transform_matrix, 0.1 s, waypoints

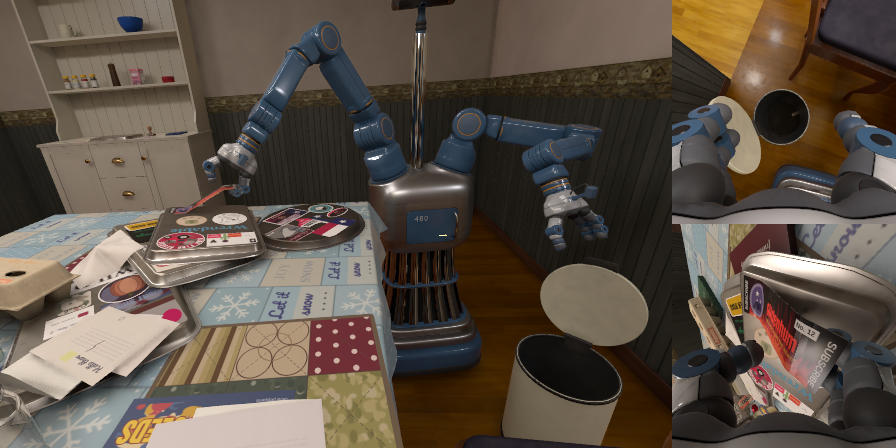R 326 -651 884, 27 -61 -75, -30 68 -66, 36, tips 0 -30 108, 15 29 110, -15 28 109. L 529 229 731, 57 16 -81, 26 -97 0, 96, tips 0 60 116, 15 -58 118, -15 -58 118. Camera 1192 -394 1092, -92 5 -38, 8 99 -6
right matrix: -0.914 -0.301 0.272 0.326 -0.405 0.684 -0.606 -0.651 -0.003 -0.664 -0.747 0.884; gripper: 0.036; thumb: 0.000 -0.030 0.108; index: 0.015 0.029 0.110; middle: -0.015 0.028 0.109
left matrix: 0.782 0.262 0.566 0.529 0.210 -0.965 0.156 0.229 0.587 -0.003 -0.810 0.731; gripper: 0.096; thumb: 0.000 0.060 0.116; index: 0.015 -0.058 0.118; middle: -0.015 -0.058 0.118

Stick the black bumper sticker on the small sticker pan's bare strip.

right matrix: -0.914 -0.296 0.276 0.326 -0.405 0.675 -0.617 -0.651 -0.003 -0.676 -0.737 0.884; index: 0.015 0.028 0.110
left matrix: 0.779 0.253 0.574 0.529 0.201 -0.967 0.154 0.230 0.594 -0.004 -0.804 0.731; index: 0.015 -0.059 0.118; middle: -0.015 -0.059 0.118
